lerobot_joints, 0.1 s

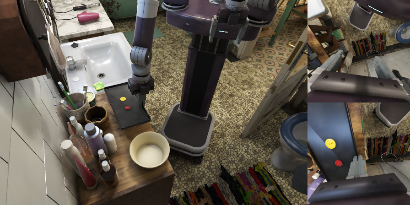R joints -3 51 20 80 1 22 -44, 529 -165 992, 11 1 -99, -73 68 -7, 2. L joints -25 1 5 138 0 37 41, 280 88 1216, 0 0 -100, -28 96 0, 94. Torso joints 899. Camera 1038 99 1632, -62 -25 -75, -38 92 1
{"right_j1.pos": -2.9, "right_j2.pos": 51.4, "right_j3.pos": 20.4, "right_j4.pos": 80.2, "right_j5.pos": 0.5, "right_j6.pos": 21.5, "right_j7.pos": -44.4, "right_grip.pos": 2, "left_j1.pos": -24.7, "left_j2.pos": 0.6, "left_j3.pos": 4.5, "left_j4.pos": 138.3, "left_j5.pos": -0.1, "left_j6.pos": 36.5, "left_j7.pos": 41.0, "left_grip.pos": 100, "t1.pos": 899.2}

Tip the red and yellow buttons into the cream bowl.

{"right_j1.pos": -6.1, "right_j2.pos": 47.2, "right_j3.pos": 22.1, "right_j4.pos": 83.3, "right_j5.pos": 1.1, "right_j6.pos": 14.2, "right_j7.pos": -44.8, "right_grip.pos": 0, "left_j1.pos": -24.7, "left_j2.pos": 0.6, "left_j3.pos": 4.5, "left_j4.pos": 138.3, "left_j5.pos": -0.1, "left_j6.pos": 36.5, "left_j7.pos": 41.0, "left_grip.pos": 100, "t1.pos": 899.2}
